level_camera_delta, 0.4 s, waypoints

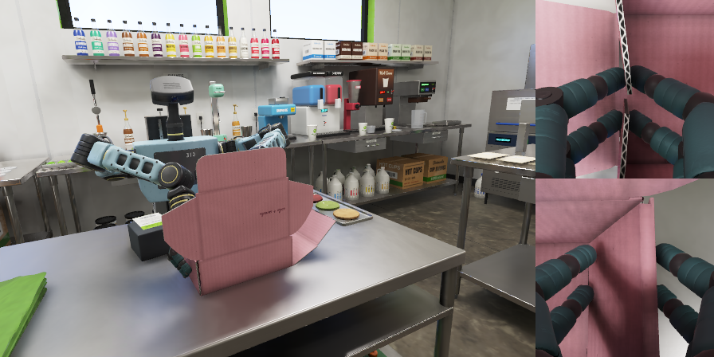R -167 344 626, 29 78 -55, -88 0 -47, 40, tips 18 -28 131, 19 28 131, -19 28 131, -19 -34 132. L 1 351 754, 19 91 -38, -88 -1 -47, 0, tips 19 8 130, 19 -6 127, -19 -7 126, -19 7 126. Base. Camera 390, -1 24 97, 100 5 0

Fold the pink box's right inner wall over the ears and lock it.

R503511504500501527500t500500499i500500500m500500500r500505499 L500501500t500491496i500509495m500512494r500488494 B500500500
